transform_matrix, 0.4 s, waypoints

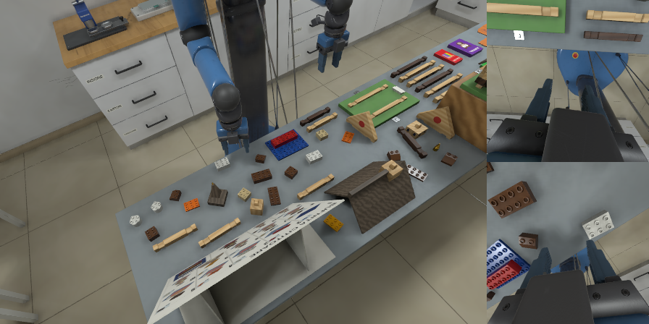R 304 -224 64, 0 0 -100, -34 -94 0, 59. L 165 213 151, 0 0 -100, 0 -100 0, 50. Base. Camera 864 -356 750, -58 15 -80, 39 92 -11
right matrix: 0.941 -0.339 -0.002 0.304 -0.339 -0.941 0.003 -0.224 -0.003 -0.003 -1.000 0.064; gripper: 0.059
left matrix: 1.000 0.002 -0.001 0.165 0.002 -1.000 -0.001 0.213 -0.001 0.001 -1.000 0.151; gripper: 0.050
base: 0.000 0.000 0.000

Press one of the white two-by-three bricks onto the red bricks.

right matrix: 1.000 -0.020 -0.002 0.303 -0.020 -1.000 0.002 -0.279 -0.002 -0.002 -1.000 0.062
